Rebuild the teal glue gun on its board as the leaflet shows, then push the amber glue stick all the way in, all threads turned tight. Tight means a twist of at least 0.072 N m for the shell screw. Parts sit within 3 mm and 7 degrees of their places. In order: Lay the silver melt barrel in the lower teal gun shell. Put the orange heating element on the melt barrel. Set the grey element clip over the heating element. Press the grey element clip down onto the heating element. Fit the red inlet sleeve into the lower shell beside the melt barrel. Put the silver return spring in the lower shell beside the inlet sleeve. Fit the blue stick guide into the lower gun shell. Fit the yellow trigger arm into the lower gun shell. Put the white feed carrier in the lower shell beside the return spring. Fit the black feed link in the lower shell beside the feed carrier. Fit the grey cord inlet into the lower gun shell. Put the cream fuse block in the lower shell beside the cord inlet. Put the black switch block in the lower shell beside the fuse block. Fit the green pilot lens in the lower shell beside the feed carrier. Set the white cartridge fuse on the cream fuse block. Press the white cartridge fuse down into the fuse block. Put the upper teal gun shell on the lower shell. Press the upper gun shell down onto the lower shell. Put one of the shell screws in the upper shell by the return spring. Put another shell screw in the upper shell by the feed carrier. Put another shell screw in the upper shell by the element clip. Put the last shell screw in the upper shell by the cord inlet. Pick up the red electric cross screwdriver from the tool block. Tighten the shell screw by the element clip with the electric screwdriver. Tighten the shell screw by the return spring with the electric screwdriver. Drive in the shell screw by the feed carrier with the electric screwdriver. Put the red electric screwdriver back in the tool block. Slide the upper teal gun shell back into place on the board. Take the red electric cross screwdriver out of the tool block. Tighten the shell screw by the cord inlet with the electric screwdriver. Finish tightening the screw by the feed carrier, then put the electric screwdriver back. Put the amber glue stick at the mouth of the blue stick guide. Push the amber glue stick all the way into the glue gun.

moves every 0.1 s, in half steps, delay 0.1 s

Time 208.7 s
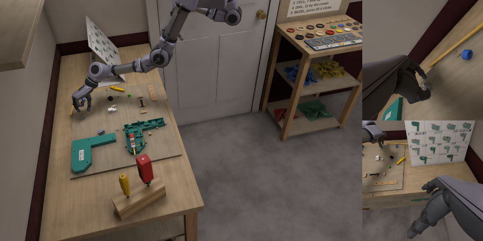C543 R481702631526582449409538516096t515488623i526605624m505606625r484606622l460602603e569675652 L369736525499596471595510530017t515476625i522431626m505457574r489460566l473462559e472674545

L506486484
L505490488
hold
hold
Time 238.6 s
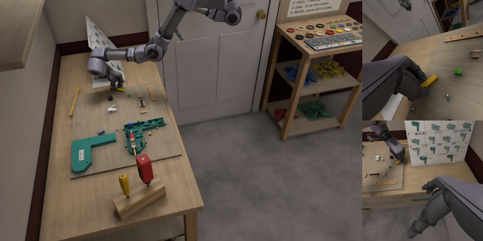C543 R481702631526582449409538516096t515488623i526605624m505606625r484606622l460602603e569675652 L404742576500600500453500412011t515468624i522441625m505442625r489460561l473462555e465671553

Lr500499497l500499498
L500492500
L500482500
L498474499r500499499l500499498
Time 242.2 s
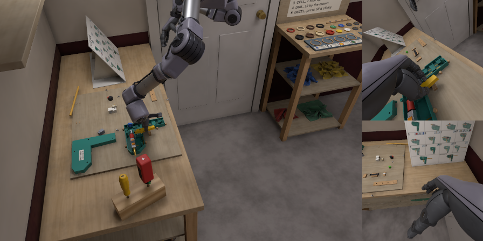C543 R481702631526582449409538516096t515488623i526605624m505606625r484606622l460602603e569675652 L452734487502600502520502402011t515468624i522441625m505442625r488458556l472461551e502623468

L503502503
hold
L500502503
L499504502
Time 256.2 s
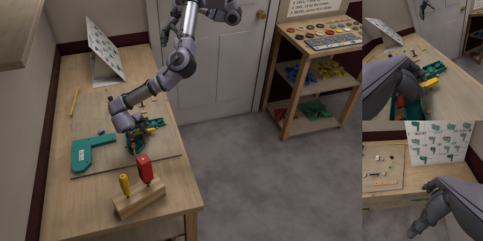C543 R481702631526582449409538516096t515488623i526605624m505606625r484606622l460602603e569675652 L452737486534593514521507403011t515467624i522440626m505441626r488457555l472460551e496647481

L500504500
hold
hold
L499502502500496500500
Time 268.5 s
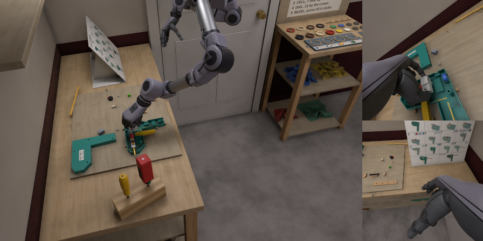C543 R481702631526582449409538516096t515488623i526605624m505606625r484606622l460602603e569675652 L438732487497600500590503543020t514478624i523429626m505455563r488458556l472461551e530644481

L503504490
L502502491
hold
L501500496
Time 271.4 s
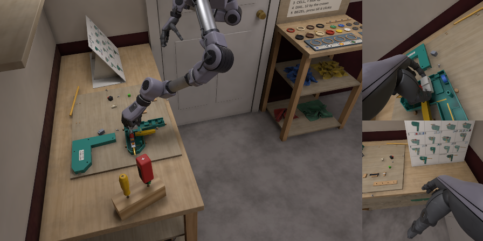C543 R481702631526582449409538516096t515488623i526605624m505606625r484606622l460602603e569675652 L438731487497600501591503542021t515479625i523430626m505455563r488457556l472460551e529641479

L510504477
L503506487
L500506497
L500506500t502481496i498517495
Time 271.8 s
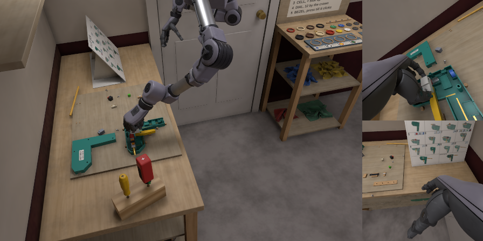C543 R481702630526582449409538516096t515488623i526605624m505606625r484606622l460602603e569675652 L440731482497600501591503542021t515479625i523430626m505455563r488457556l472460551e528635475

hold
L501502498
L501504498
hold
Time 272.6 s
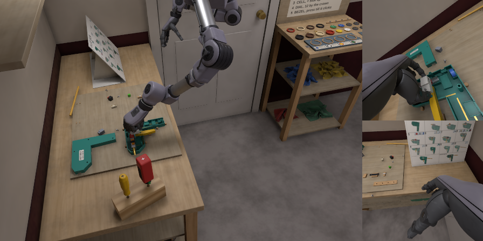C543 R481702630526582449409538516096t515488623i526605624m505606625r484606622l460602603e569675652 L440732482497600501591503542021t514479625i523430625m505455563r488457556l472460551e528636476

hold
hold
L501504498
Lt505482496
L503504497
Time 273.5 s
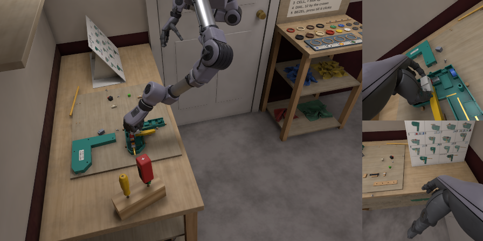C543 R481702630526582449409538516096t515488623i526605624m505606625r484606622l460602603e569675652 L440732481497600501591503542021t516479625i523430625m505455563r488457556l472460551e528636476

hold
Lt502482496
hold
hold
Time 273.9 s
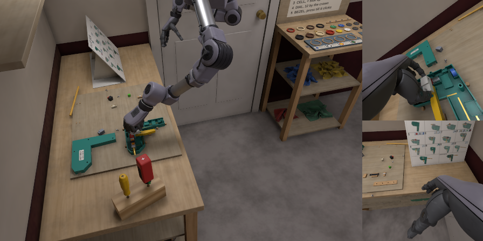C543 R481702630526582449409538516096t515488623i526605624m505606625r484606622l460602603e569675652 L440732481497600501591503542021t516479625i523430625m505455563r488457556l472460551e528636476

L500498500
L499494502
L495492509
L493494518
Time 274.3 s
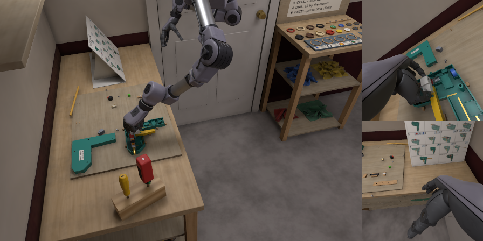C543 R481702631526582449409538516096t515488623i526605624m505606625r484606622l460602603e569675652 L440731481497600501591502542021t515479625i523430626m505455563r488457556l472460551e527635475

L492498522
L492502522
L494504516
L497506510
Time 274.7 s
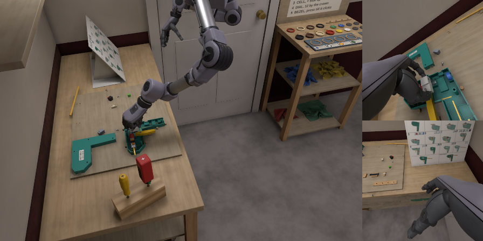C543 R481702631526582449409538516096t515488623i526605624m505606625r484606622l460602603e569675652 L438731485497600501591502542021t515479625i523430626m505455563r488457556l472460551e529639477

hold
hold
L498500499
hold
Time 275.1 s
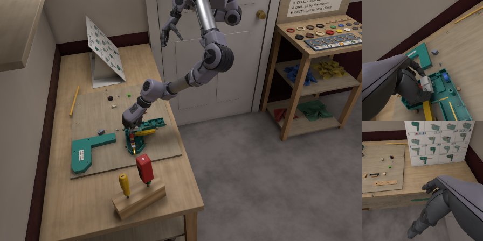C543 R481702631526582449409538516096t515488623i526605624m505606625r484606622l460602603e569675652 L438732487497600501591503542021t515479625i523430626m505455563r488457556l472460551e530641479

hold
L501504496503500497500
L501506493505502494500
L499504492
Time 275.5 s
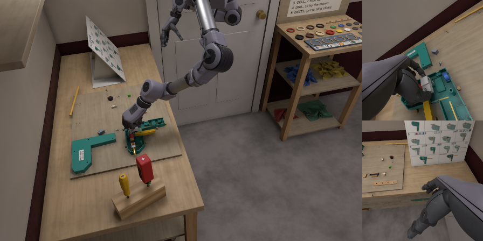C543 R481702631526582449409538516096t515488623i526605624m505606625r484606622l460602603e569675652 L438732486498600502591501542021t515479625i523430626m505455563r488457556l472460551e529641479

L501502493
L502502494
hold
L500500497
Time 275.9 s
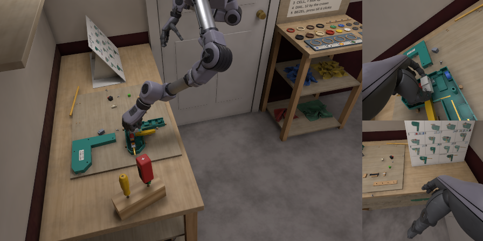C543 R481702631526582449409538516096t515488623i526605624m505606625r484606622l460602603e569675652 L438733485500600503591499541021t515479625i523430626m505455563r488457556l472460551e528640478

hold
L500500497
hold
L501500498
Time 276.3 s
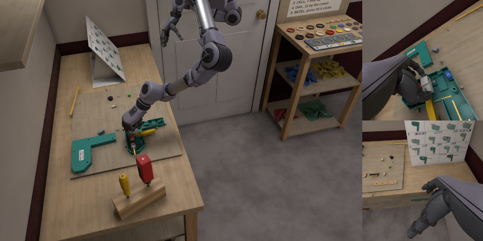C543 R481702631526582449409538516096t515488623i526605624m505606625r484606622l460602603e569675652 L438733484499600503591499541021t515479625i523430626m505455563r488457556l472460551e528640478

L501500498
hold
hold
hold
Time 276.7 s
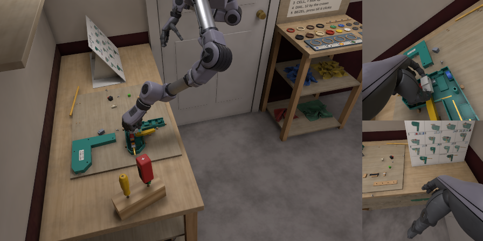C543 R481702631526582449409538516096t515488623i526605624m505606625r484606622l460602603e569675652 L438733484499600503591499541021t515479625i523430626m505455563r488457556l472460551e528639478

L498498506
L493494515
L487494528
L486498535
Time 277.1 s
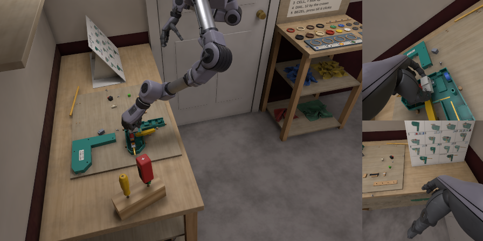C543 R481702630526582449409538516096t515488623i526605624m505606625r484606622l460602603e569675652 L437732486499600503591499541021t515479625i523430626m505455563r488457556l472460551e528640478

L490506531
L492510522
L494514510
L497516503t502482496
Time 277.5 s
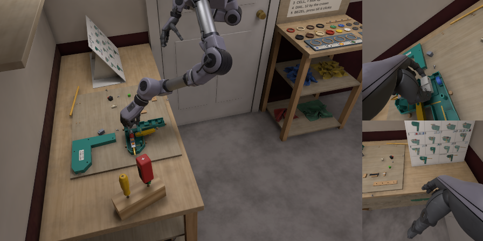C543 R481702631526582449409538516096t515488623i526605624m505606625r484606622l460602603e569675652 L435733492500600503591499541021t515479625i523430626m505455563r488457556l472460551e529648484

L500510500
hold
L500500500
hold
L500500500497500500500
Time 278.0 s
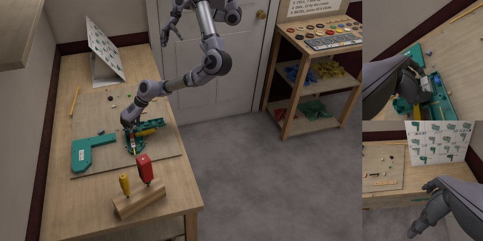C543 R481702630526582449409538516096t515488623i526605624m505606625r484606622l460602603e569675652 L435735492500600503591499541021t514479625i523430626m505455563r488457556l472460551e530650486

L500496503486500504500
L501494508475500508500
L504496511468500510500
L503500508470500511500
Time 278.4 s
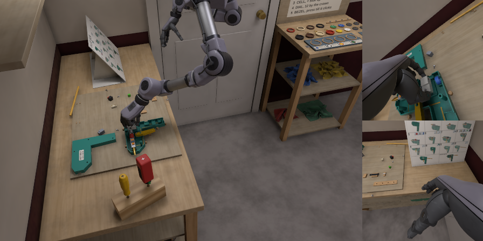C543 R481702630526582449409538516096t515488623i526605624m505606625r484606622l460602603e569675652 L435734492497600493591506541021t514479625i523430626m505455563r488457556l472460551e532654490

L500500506481500507500
hold
L498500499499500502500
hold
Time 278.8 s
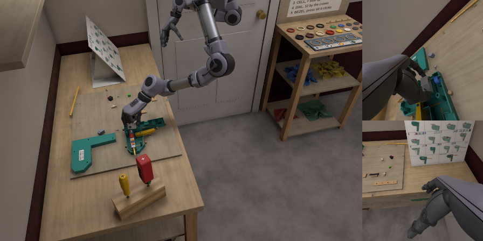C543 R481702631526582449409538516096t515488623i526605624m505606625r484606622l460602603e569675652 L435734493492597479591516539021t514479625i523430626m505455563r488457556l472460551e535660498

hold
L502506501
L500514503
L500514503
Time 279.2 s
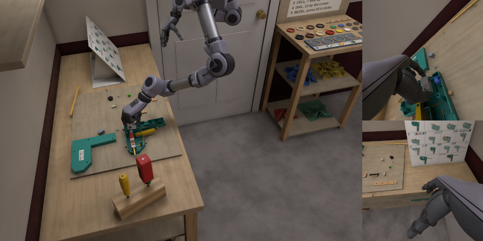C543 R481702630526582449409538516096t515488623i526605624m505606625r484606622l460602603e569675652 L435735493492597479590516539021t514479625i523430626m505455563r488457556l472460551e535660498

L499508502500498500500
L503504503
L505502507
L506500505503500500500
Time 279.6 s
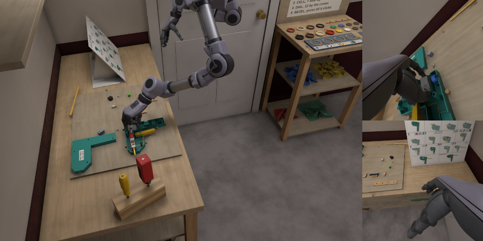C543 R481702631526582449409538516096t515488623i526605624m505606625r484606622l460602603e569675652 L435737494492597479590516540021t514479625i523430626m505455563r488457556l472460551e535662501

L504500501507500498500t505482496
L501504496515500495500
L499506492525502492500
L499506492529502491500
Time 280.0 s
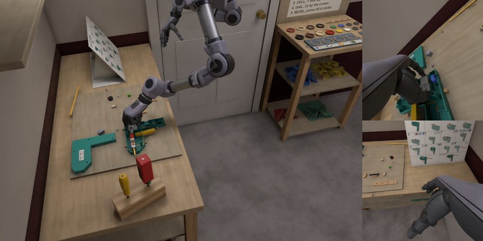C543 R481702630526582449409538516096t515488623i526605624m505606625r484606622l460602603e569675652 L436737494493598484590513541020t514478624i523429626m505455563r488457556l472460551e535660499

L498506493525500492500
L498504496516498493500
L497504497510500495500
L498502499505500497500
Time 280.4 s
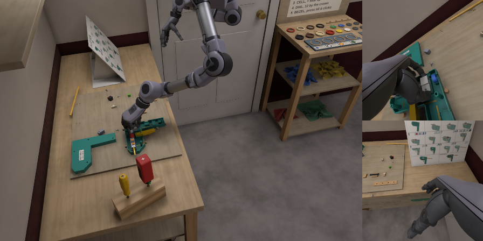C543 R481702630526582449409538516096t515488623i526605624m505606625r484606622l460602603e569675652 L435738493499600501591501542020t515478624i523429626m505455563r488457556l472460551e531655491

hold
hold
Lt503487497i499514496
Lt501496499i500505499
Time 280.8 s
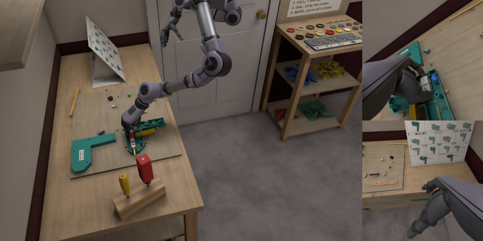C543 R481702630526582449409538516096t515488623i526605624m505606625r484606622l460602603e569675652 L435739493500600504591498542020t515478624i523429626m505455563r488457556l472460551e530654490

Lt500501500i500499500
hold
Li500499500
Lt500501500
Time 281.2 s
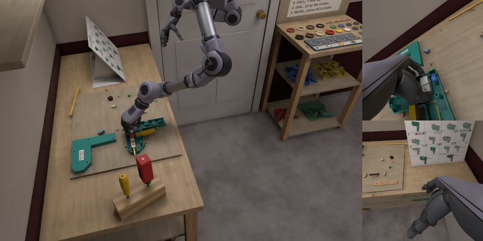C543 R481702630526582449409538516096t515488623i526605624m505606625r484606622l460602603e569675652 L435738493500600504591498542023t515480624i523427626m505455563r488457556l472460551e530654490

Lt500503500i500497500
Lt501506500i501495500m500501503r500501503l500501502
Lt500504500i500496500m500501507r500501505l500501504
Lt500502500i500499500m500501507r500501505l500501504
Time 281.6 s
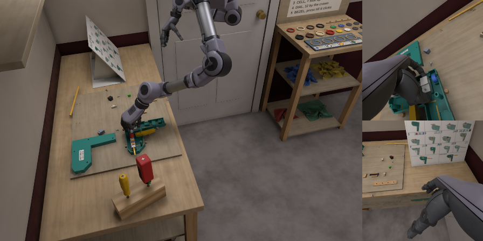C543 R481702631526582449409538516096t515488623i526605624m505606625r484606622l460602603e569675652 L435739493500600504591498542028t515483625i523424626m505456564r488457557l472460551e530654490

Lm500500506r500501505l500501505
Lm500500504r500501505l500501504
L500498500t500499500m500500503r500501504l500501503
L500490500r500501502l500501502
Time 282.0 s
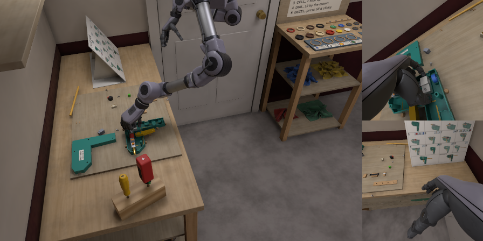C543 R481702631526582449409538516096t515488623i526605624m505606625r484606622l460602603e569675652 L435739493500600504591498542030t515485625i523423626m505457572r489459564l473462558e530654490

L498480499
L498468499
L500462500
L501474498
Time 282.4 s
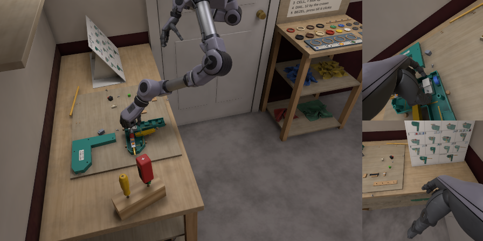C543 R481702631526582449409538516096t515488623i526605624m505606625r484606622l460602603e569675652 L435734493500600504591499542029t515484625i523423626m505457574r489460566l473463559e530650486

hold
Lm500500501
hold
L500498506500504500500t500502500i500498500
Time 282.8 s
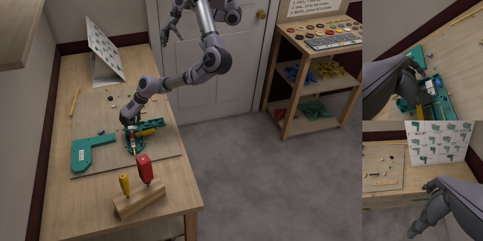C543 R481702631526582449409538516096t515488623i526605624m505606625r484606622l460602603e569675652 L435731493500600504591498542029t515484625i523423626m505457574r489460566l473463559e529646483

L502486525500524500500t500505500i500495500
L505476546499544502500t500508500i501492500
L506480561499558502500t500509500i501491500
L508490567499564502500
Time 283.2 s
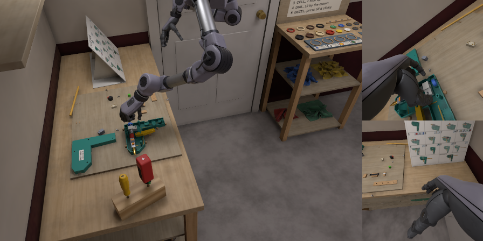C543 R481702630526582449409538516096t515488623i526605624m505606625r484606622l460602603e569675652 L436728498500600503596499526036t515489625i524418626m505457575r489460566l473463559e529643480

L507496566500560503500
L506498561502556501500
L506500558500552500500
L505502552500550500500
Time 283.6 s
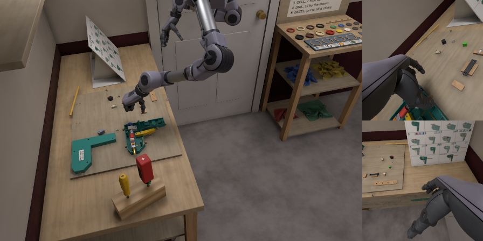C543 R481702631526582449409538516096t515488623i526605624m505606625r484606622l460602603e569675652 L437727512500600502598500482045t515495625i524412626m505457575r489460566l473463559e530643481

L505502552500550500500
L504504551500548500500
L504506554500550500500
L507508556500554500500
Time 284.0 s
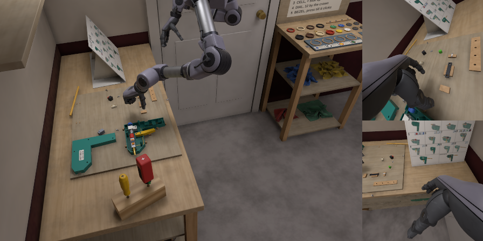C543 R481702630526582449409538516096t515488623i526605624m505606625r484606622l460602603e569675652 L438728523500600501585500448045t515495625i524412626m505457575r489460566l473463559e528647483

L507510559499558502500
L508516562499560502500
L506526563500558500500
L504530554500552500500
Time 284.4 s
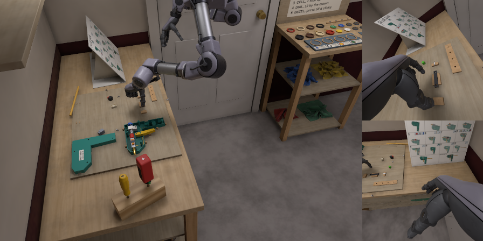C543 R481702630526582449409538516096t515488623i526605624m505606625r484606622l460602603e569675652 L440730536500600500557501418045t515495625i524412626m505457575r489460566l473463559e525656490

L503520534500532500500
L501508511
hold
hold
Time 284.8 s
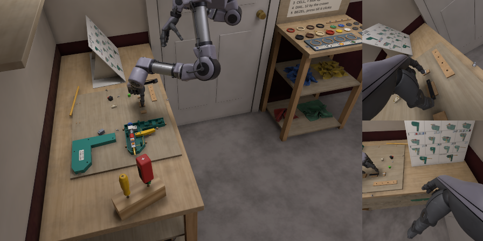C543 R481702631526582449409538516096t515488623i526605624m505606625r484606622l460602603e569675652 L440734544500600501535501406045t515495625i524412626m505457575r489460566l473463559e522665500

L497514497
L497528495
L498530496
L501524498
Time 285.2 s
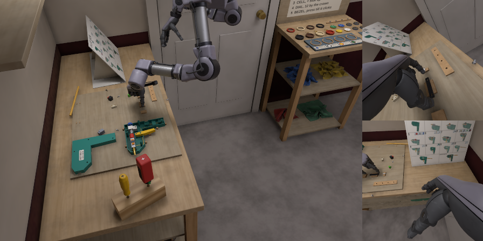C543 R481702631526582449409538516096t515488623i526605624m505606625r484606622l460602603e569675652 L440737543500600501535501406045t515495625i524412626m505457575r489460566l473463559e521666501

L500518500
L500512500
hold
L500502500
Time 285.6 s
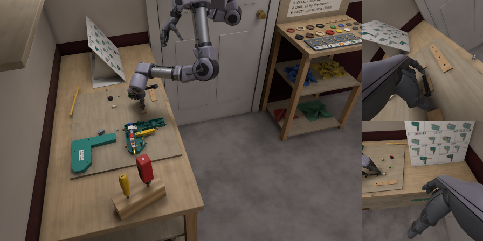C543 R481702631526582449409538516096t515488623i526605624m505606625r484606622l460602603e569675652 L440742543500600501535501406045t515495625i524412626m505457575r489460566l473463559e521668504

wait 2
Li500502500
Lt500496500i499505500
hold
Li499505500
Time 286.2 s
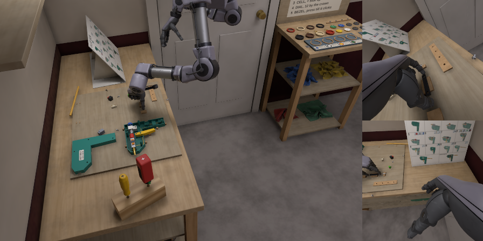C543 R481702631526582449409538516096t515488623i526605624m505606625r484606622l460602603e569675652 L440742543500600501535501406042t515493625i524416626m505457575r489460566l473463559e521668504

Lt500497500i499505500
Li499505500
Lt500502500i500501500
Lt501498500i500504500m500500499
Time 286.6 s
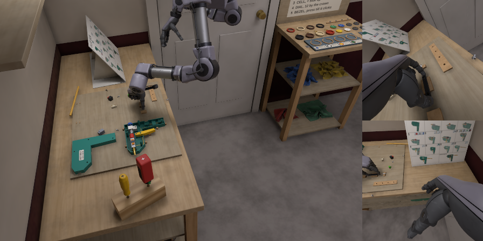C543 R481702631526582449409538516096t515488623i526605624m505606625r484606622l460602603e569675652 L440742543500600501535501406038t515491625i523420626m505457575r489460566l473463559e521668504

Lt501492500i500508499m500500497r500500497l500500498
hold
Lt500491500i499509499m500500497r500500497l500500497
Lm500500497r500500497
Lm500500497l500500498
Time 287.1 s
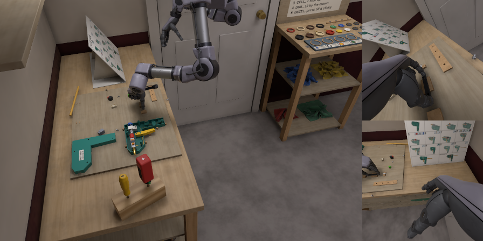C543 R481702631526582449409538516096t515488623i526605624m505606625r484606622l460602603e569675652 L440742543500600501535501406037t515491625i523422626m505457571r489460563l473463557e521668504

Lm500500497r500500497l500500498
hold
L500498500t502491499m500500497r500499497l500499498
L500492500
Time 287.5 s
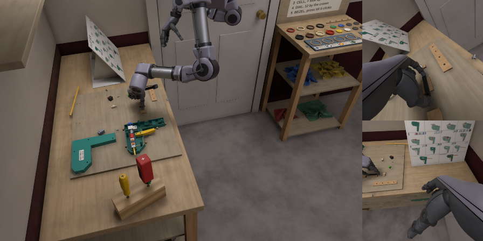C543 R481702631526582449409538516096t515488623i526605624m505606625r484606622l460602603e569675652 L440742543500600501535501406037t514491625i523422626m505457568r489460559l473463555e521668504

L500484500m500500497r500499498l500499498
L500476500
L500474500
L500482500t501491500m500499499r500498499l500499499
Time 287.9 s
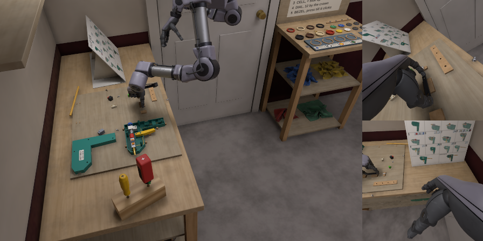C543 R481702631526582449409538516096t515488623i526605624m505606625r484606622l460602603e569675652 L440739543500600500535501406036t515491624i523422626m505457564r488459557l473461552e521667502

hold
hold
hold
L499482467
